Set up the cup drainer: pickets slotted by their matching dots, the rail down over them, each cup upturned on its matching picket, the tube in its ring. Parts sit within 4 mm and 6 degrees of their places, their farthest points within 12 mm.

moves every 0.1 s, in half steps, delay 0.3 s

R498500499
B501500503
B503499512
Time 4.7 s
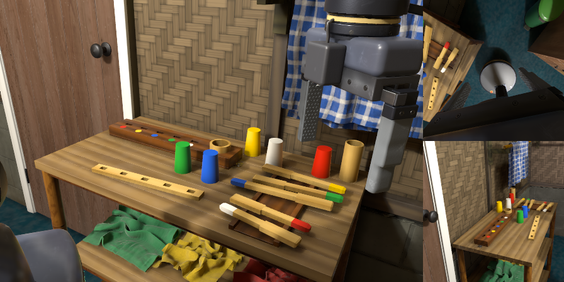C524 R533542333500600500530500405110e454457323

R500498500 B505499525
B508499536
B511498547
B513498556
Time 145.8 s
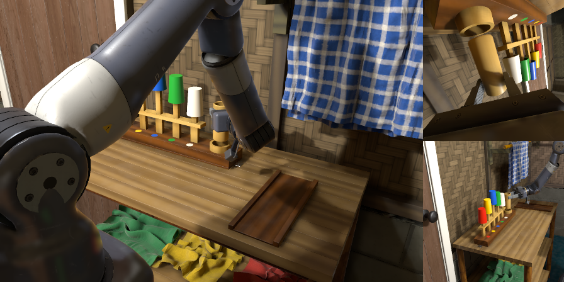C524 R508579483472512595404501472044e498498397

hold
hold
R501498498
hold
hold
R500498497
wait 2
R500502497500498500500
R498508499
R498514499
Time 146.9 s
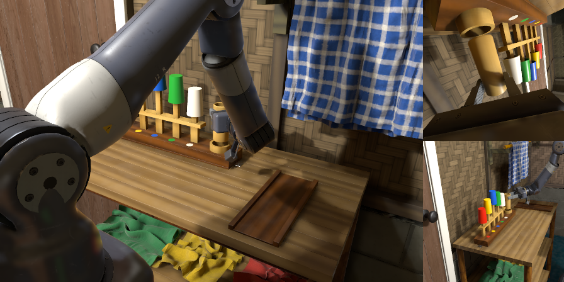C524 R509580483472512595404501472044e498499397

R500518497
R500520497
R500520497
R498518499
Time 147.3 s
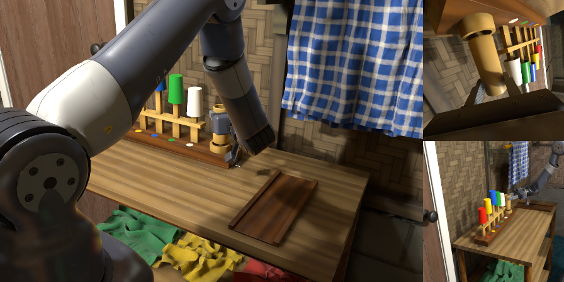C524 R509582483471512595404501471044e499500398

R500512497
R500506497
hold
hold
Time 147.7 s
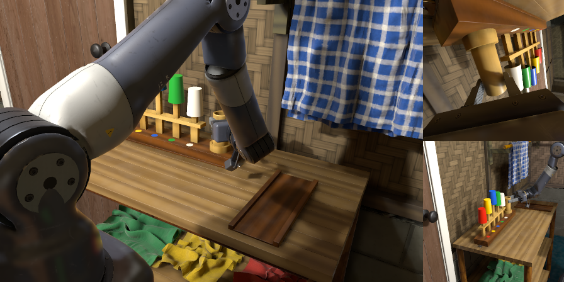C524 R509586483471512595404501471044e500504400

R498500499500500500518
hold
hold
hold
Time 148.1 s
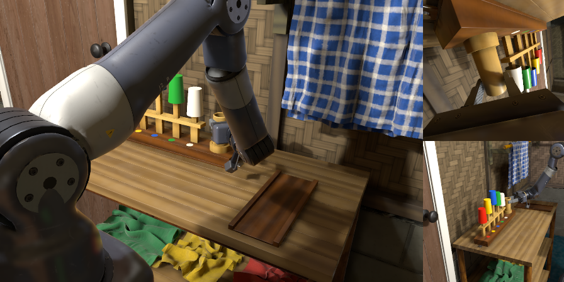C524 R509587483471512595404501471044e500505400

hold
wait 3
R503498490
R507498480500500500540
R512498463500500500540
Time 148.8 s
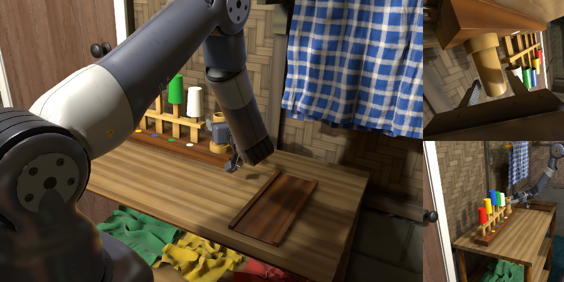C524 R508587483471512595404501471062e500505400

R514496449500500500540
R510486438500500500539
R503474432
R490458434
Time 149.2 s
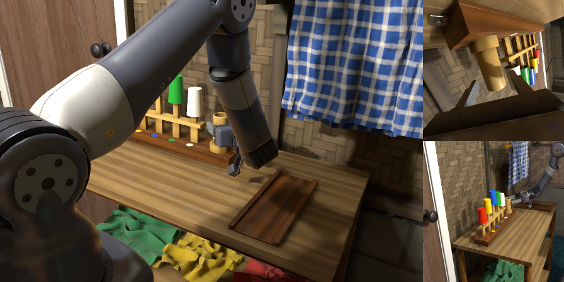C524 R510587478471512595404501471075e502504398

R479446438
R475444445
R477452452
R482464459
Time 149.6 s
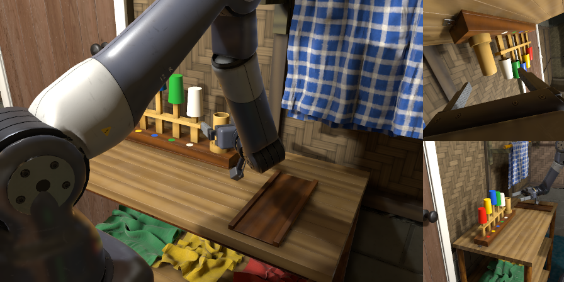C524 R510581464471512595404501471110e504497390

R487472466
R492482475
R496490483
R498496490
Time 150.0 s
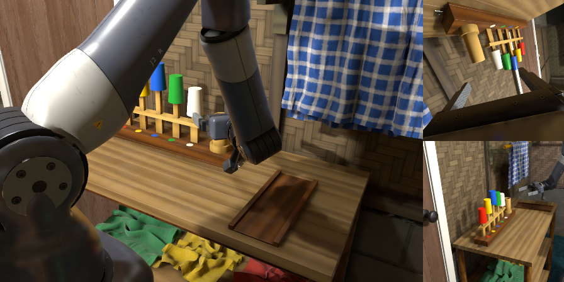C524 R505571454471512595404501471110e500486382

hold
hold
hold
hold
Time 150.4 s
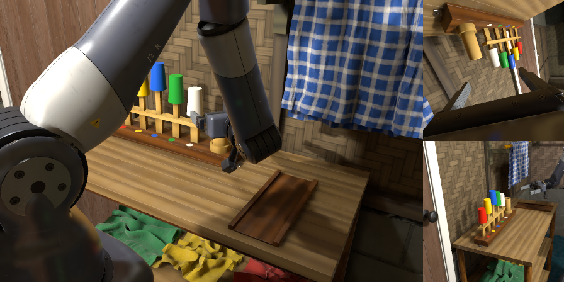C524 R504569451471512595404501471110e499483379

hold
R500500500
hold
hold
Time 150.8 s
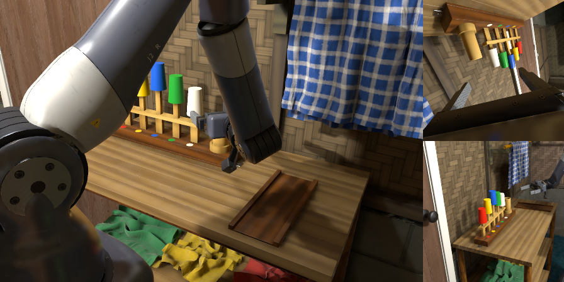C524 R504570451471512595404501471110e499483379

hold
hold
hold
hold
